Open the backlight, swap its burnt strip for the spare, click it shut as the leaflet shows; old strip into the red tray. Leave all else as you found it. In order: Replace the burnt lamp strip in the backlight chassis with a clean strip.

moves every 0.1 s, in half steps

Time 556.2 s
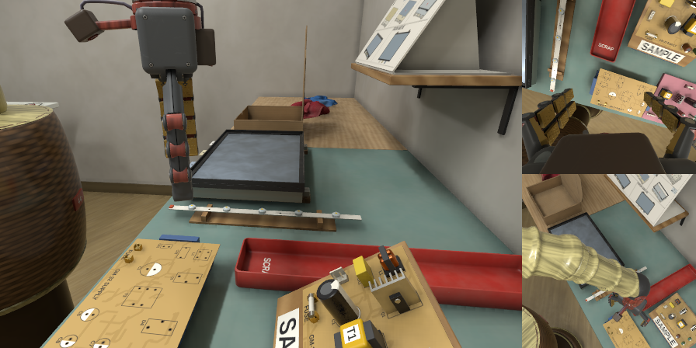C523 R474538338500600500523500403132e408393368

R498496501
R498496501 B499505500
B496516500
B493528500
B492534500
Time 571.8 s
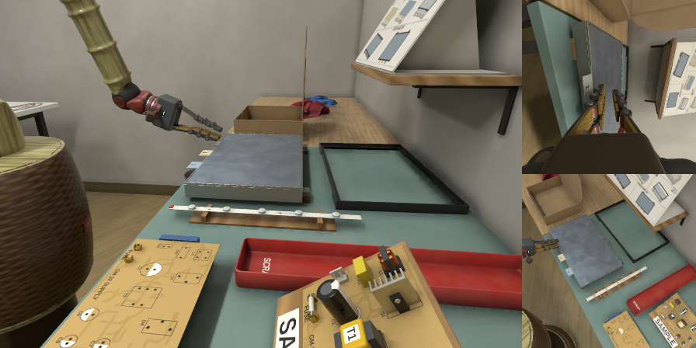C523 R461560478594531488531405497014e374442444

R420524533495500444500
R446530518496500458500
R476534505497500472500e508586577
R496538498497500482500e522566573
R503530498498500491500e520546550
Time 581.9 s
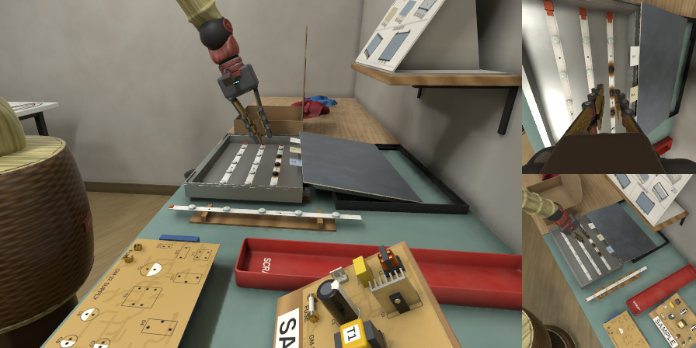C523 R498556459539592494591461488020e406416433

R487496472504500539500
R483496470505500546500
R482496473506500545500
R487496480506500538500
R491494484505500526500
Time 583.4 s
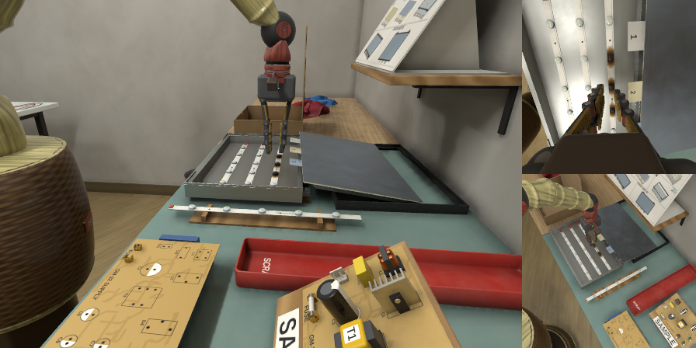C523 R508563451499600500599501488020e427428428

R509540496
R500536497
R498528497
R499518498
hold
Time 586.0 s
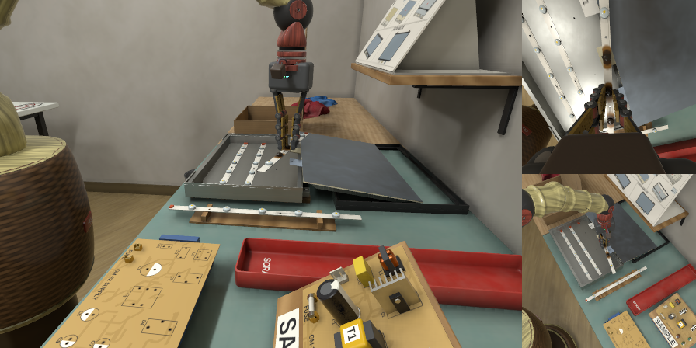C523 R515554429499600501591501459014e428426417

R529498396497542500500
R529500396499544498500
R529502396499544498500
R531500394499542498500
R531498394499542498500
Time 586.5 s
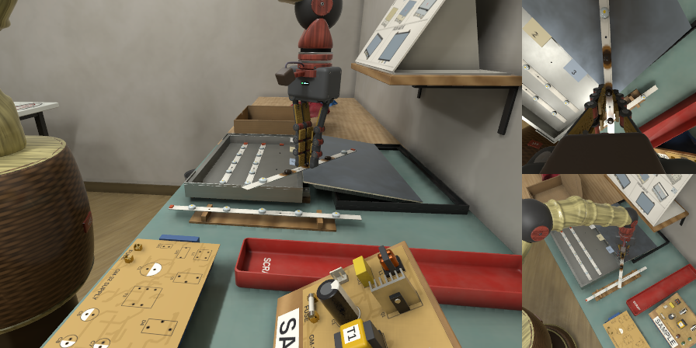C523 R523555401500600501568501426014e433430404

R529500396500542500500
R530500397497542500500
R530500397497542500500
R530498397499544498500
R530498397499544498500
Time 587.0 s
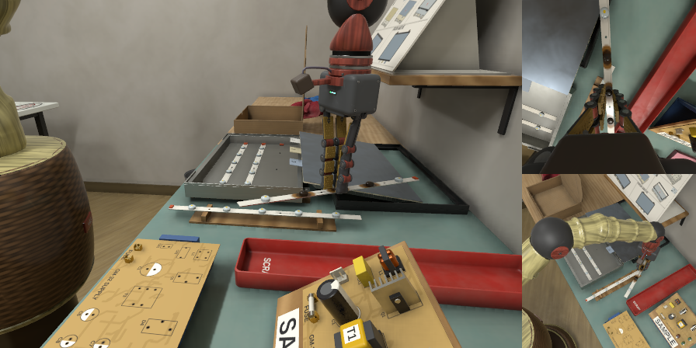C523 R532556372499600501533501406014e439438390

R529500398499542498500
R529500398497542500500
R530500397497542500500
R530500403499540498500
R521500422499532498500
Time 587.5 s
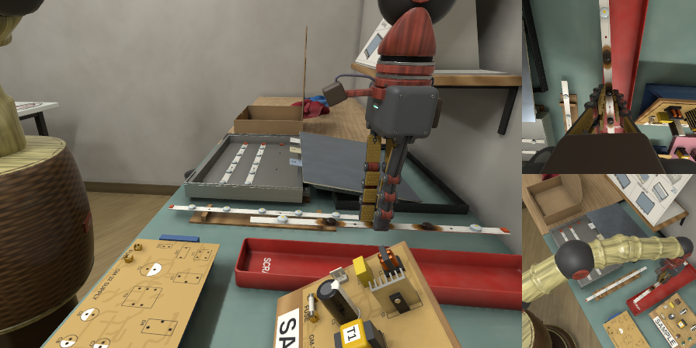C523 R540557345499600501495501400014e445452376

R514498445499524498500
R505494474
R501496494499504498500
hold
hold
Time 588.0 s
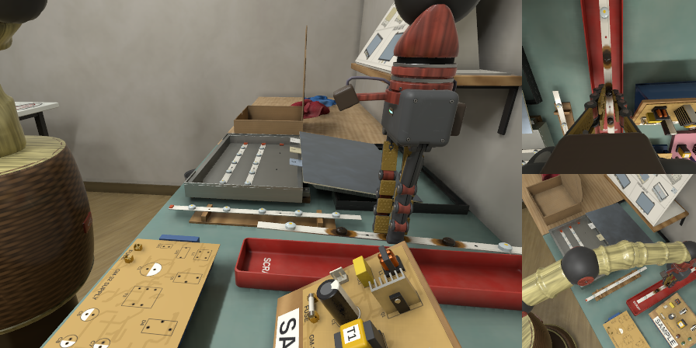C523 R542557339500600500487500401014e446457372

hold
hold
R497494502
R495494504
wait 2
R497496502
hold
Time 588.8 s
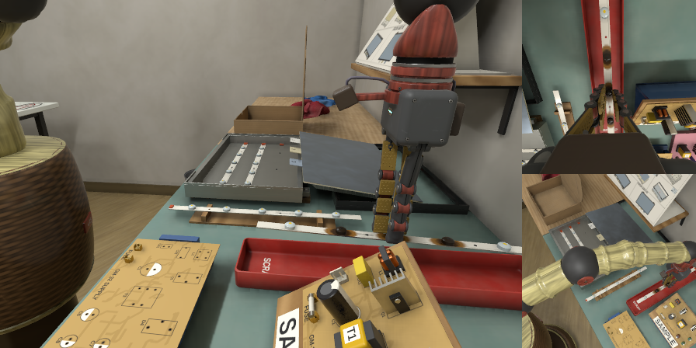C523 R542557339500600501487501401014e446457372

R498506504
R496524505
R496544505500498500500
R496558505
R498556504
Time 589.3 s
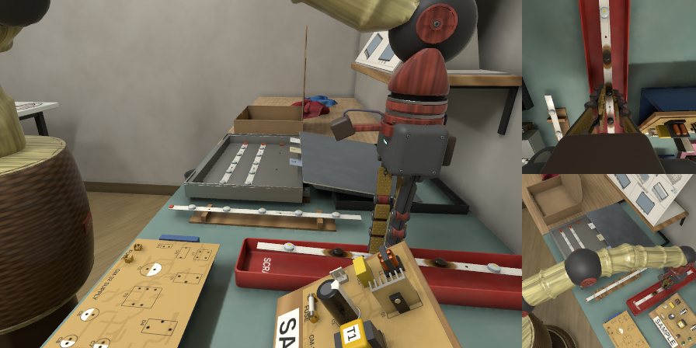C523 R542568340499600501488501401014e448461372

R497542502499500498500
R497528502
R496518501
R496512501
hold
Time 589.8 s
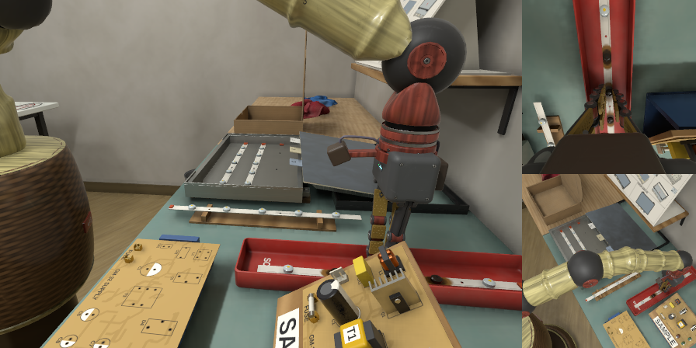C523 R542574340500600500488500401014e449464372

hold
R497502502500500500510
R497502502500500500509
hold
hold
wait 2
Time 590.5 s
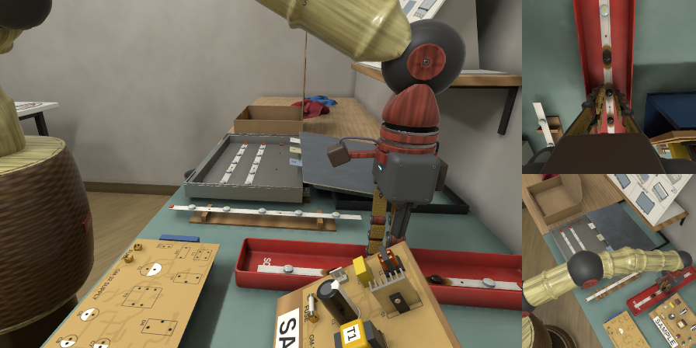C523 R542575340500600500488500401022e449465372

hold
hold
R496490501
R496470501
R495444504
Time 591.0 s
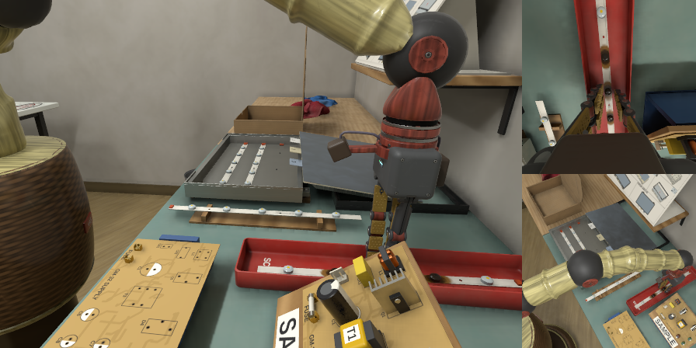C523 R542571340500600500488500401023e449463372

R492424506
R477430520
R459452538
R440476557
R428488567
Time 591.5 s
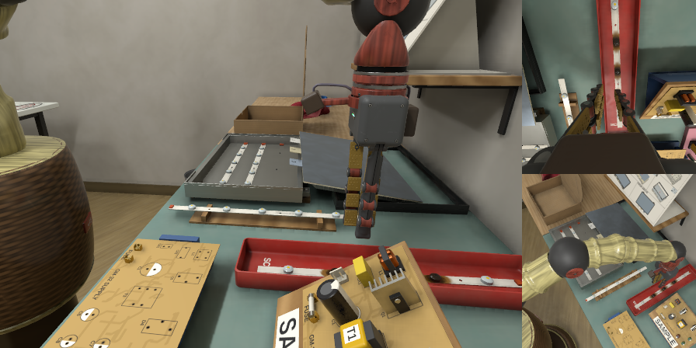C523 R532559350501600500488500401023e441447377

R422494573
R421496574
R421496574
R420496573
R420498573
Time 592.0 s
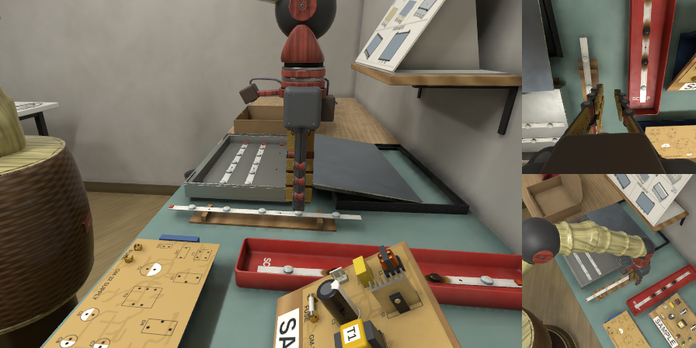C523 R511559370501600500488500401023e429429387

R421498574
R430496567
R446496551
R467496530
R486498511
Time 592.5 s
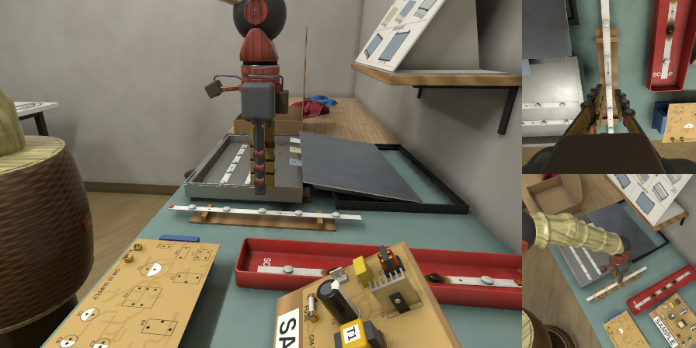C523 R498559383501600500488500401023e420421395

hold
hold
hold
hold
R498514501
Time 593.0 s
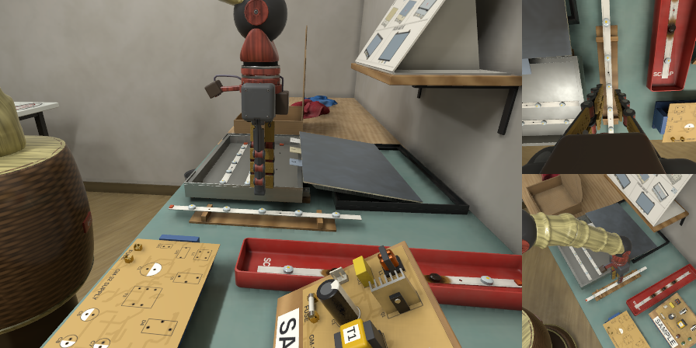C523 R498560383500600500488500401023e420421395

R499534498
R497542500
R500536500
R498528501
R496518501
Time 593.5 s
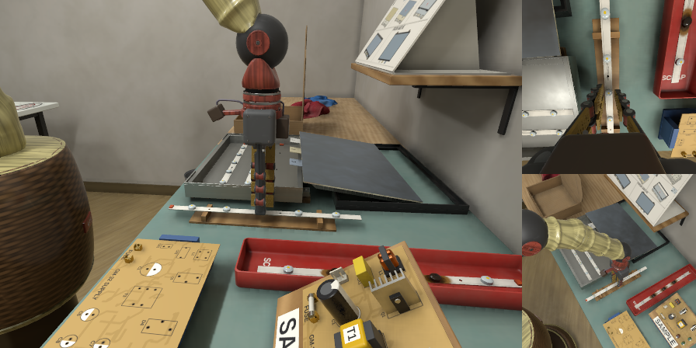C523 R498570383500600500488500401023e425426394

R497506500
hold
hold
R497496502500500500478
hold
R498496501
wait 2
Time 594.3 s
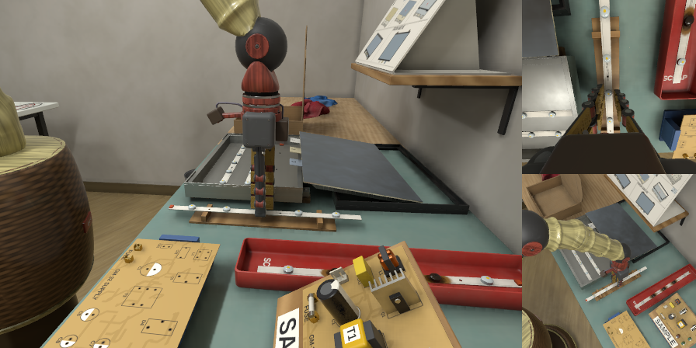C523 R498571383500600500488500401017e425426394

hold
hold
hold
hold
hold
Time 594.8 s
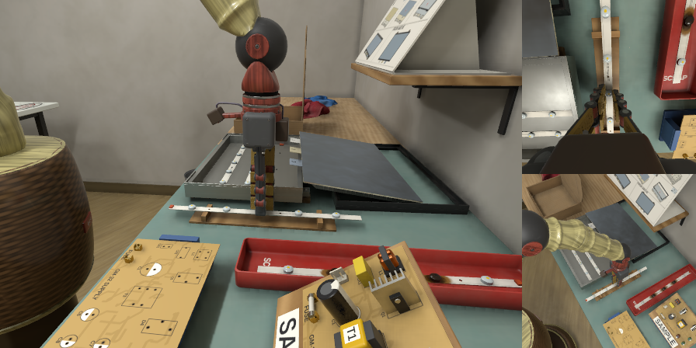C523 R498571383500600500488500401013e425426394

R498484501
R498466501500502500500
R498440501500504500500
R498424507500508500500
R498432521500518500500
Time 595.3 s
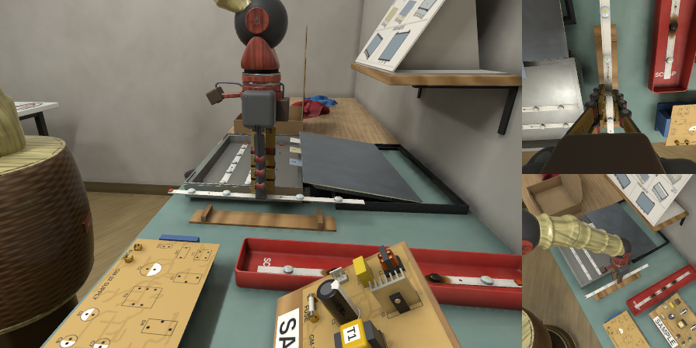C523 R498560383500600500485500401013e420421395

R502450539498528501500
R506474558498538501500
R510488573500546500500
R507498580500550500500
R507498580502550499500
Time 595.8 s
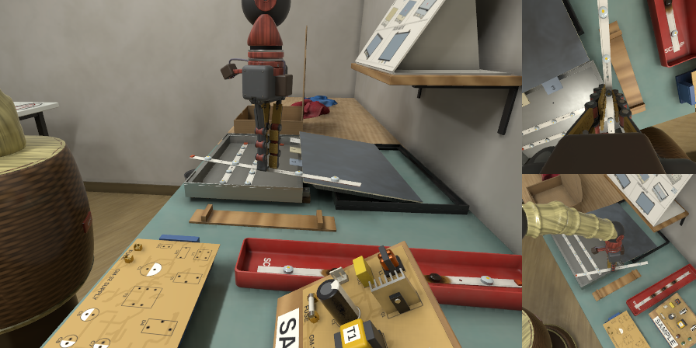C523 R500554399500600499450499413013e418419402

R506498578502550499500
R507496580502550499500
R507498580502550499500
R509498578502550499500
R509498578502550499500
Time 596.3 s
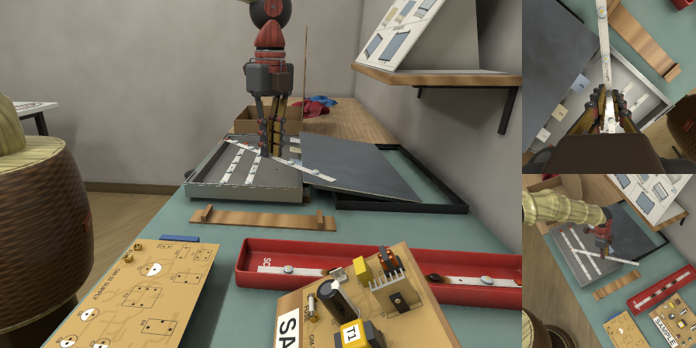C523 R503554420500600499416500446013e420420412

R509498578500552500500
R506500578500552500500
R509498578502550499500
R508498577502550499500
R508498574502548499500
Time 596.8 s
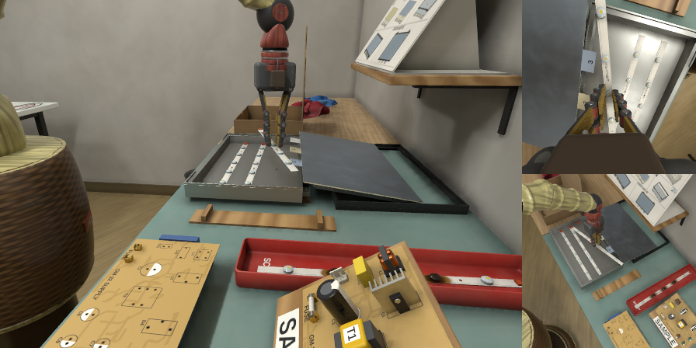C523 R506554442500600499400500490013e422424422

R507510560502538499500
R507522542502528499500
R507538520502516499500
R507548502
R505548496
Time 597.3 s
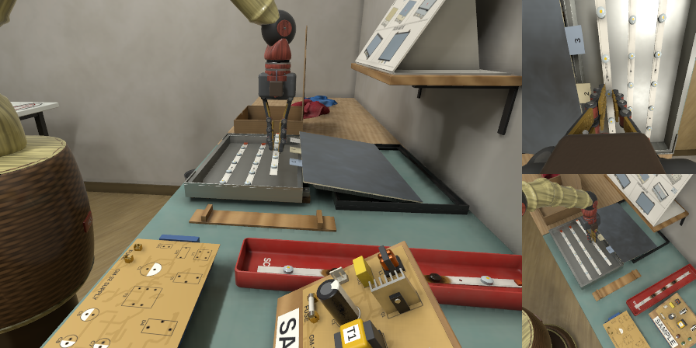C523 R508563452500600499401500513013e427430428

R505540496
R500520497
hold
hold
R498496497
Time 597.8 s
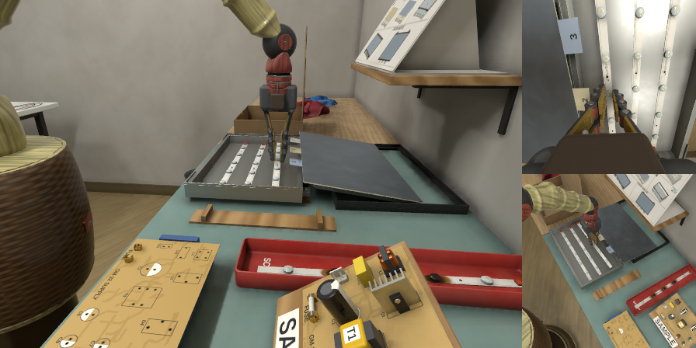C523 R509568452500600500401500513013e430433429

hold
hold
R500498497
R501496494
hold
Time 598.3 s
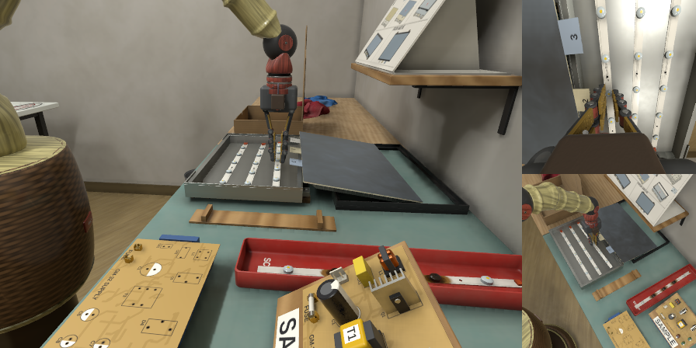C523 R509569452500600500401500513013e430434429

hold
hold
R498502497500504500500
R498508497500508500500
R498510497
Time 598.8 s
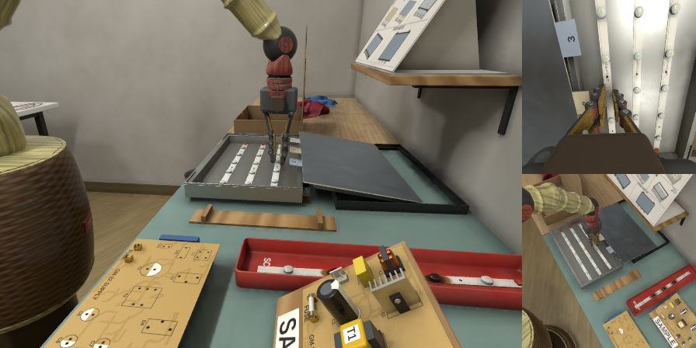C523 R509570451500600499401500516013e430434429

R498506497
R498506497
R498506497
R498508497
hold
hold
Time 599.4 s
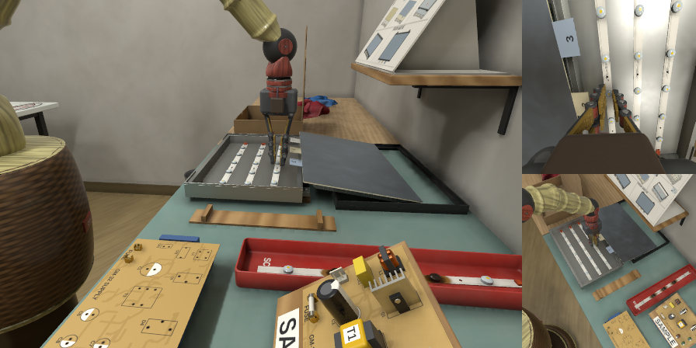C523 R509571451500600500401500516013e431435429

R498502497
R498498497
R498492497
R498488497
hold
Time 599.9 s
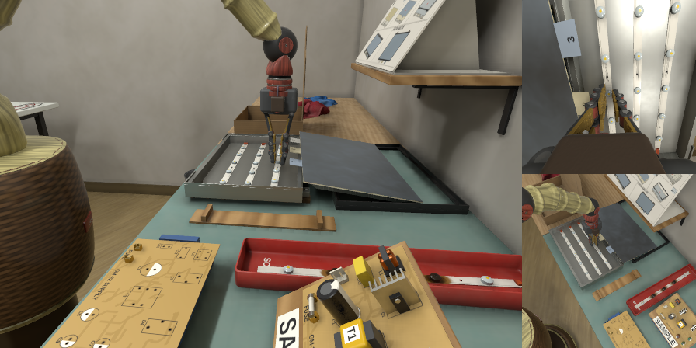C523 R509570451500600500401500516013e430434429

hold
hold
hold
R499498498500502500500
R497500500
R496504498
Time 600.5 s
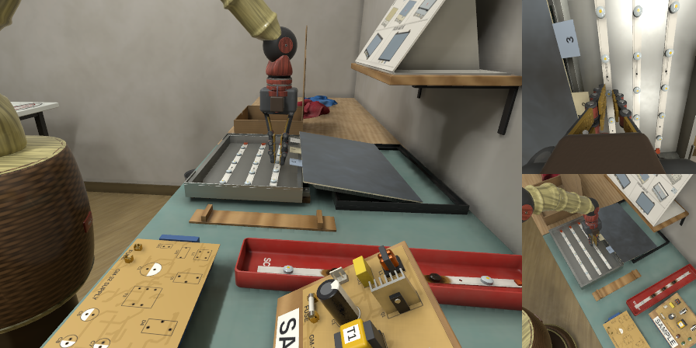C523 R509570451500600499401500517013e430434429

R498506497
R498504497
R499502498
R499500498
hold
hold
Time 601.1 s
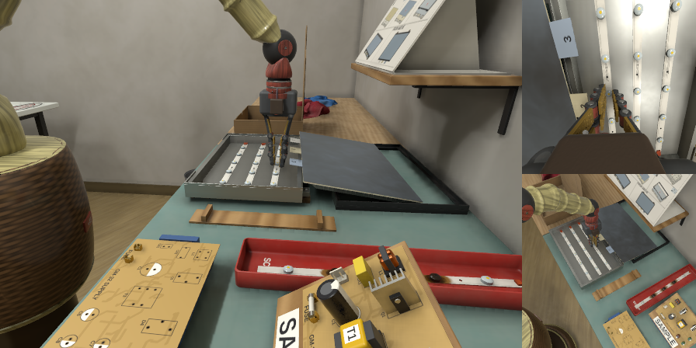C523 R509572451500600499401500517013e431435429

R499500498500500500510
R499500498502500499509
hold
hold
hold
R498498497500500500500
